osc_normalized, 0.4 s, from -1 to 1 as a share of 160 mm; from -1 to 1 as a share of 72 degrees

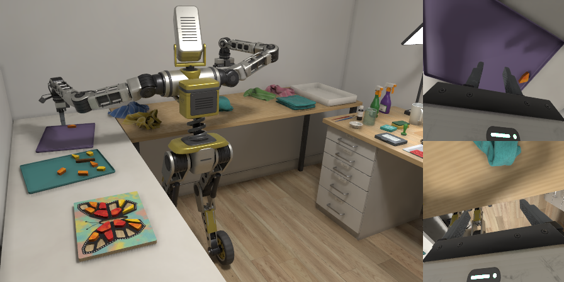R 320 -339 256, 0 0 -100, 0 -100 0, 110. L 392 594 89, 0 0 -100, 100 0 0, 43. Base. Camera -1558 666 750, 82 -41 -39, -44 -90 1

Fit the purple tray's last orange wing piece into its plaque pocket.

[0.000, 0.000, 0.000, 0.000, 0.000, 0.000, -1.00, -0.006, 0.006, 0.003, 0.000, 0.000, 0.000, 0.21, 0.189, -0.015, -0.108]
